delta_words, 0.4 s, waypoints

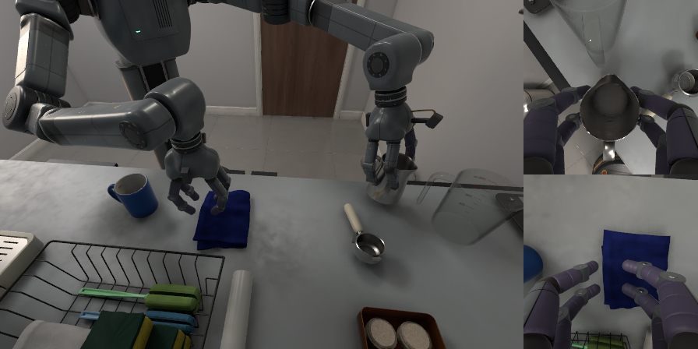R -155 459 390, -1 100 1, 100 1 -3, 38, tips 22 -28 176, 22 29 176, -22 29 176, -22 -28 176. L 313 410 434, 25 94 -23, -69 0 -72, 58, tips 22 38 175, 22 -40 176, -22 -42 176, -22 40 175. Camera 510, -1 68 73, 100 2 0

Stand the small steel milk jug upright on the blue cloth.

R right 1 down 23 near 1 tipaway 0 close 1t500500500i500500500m500500500r500500500 L right 0 close 15t500485497i502521495m502522495r502479495
